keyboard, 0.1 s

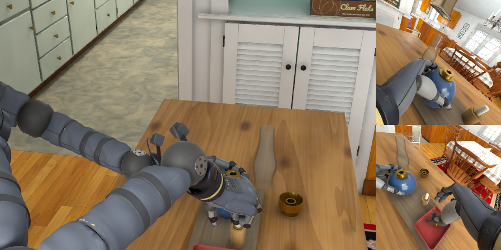R 75 603 766, -7 96 27, 96 0 26, 35, tips 15 22 124, 24 71 125, 6 72 125, -10 41 64, -21 40 58. L 96 661 950, 76 34 -56, -62 13 -77, 96, tips 16 16 122, 22 -95 126, 5 -102 125, -12 -101 121, -26 -93 108. Base. Camera 719, 0 46 89, 100 0 0

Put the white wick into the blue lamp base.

R> d4 w10 k4 l1 L> x11
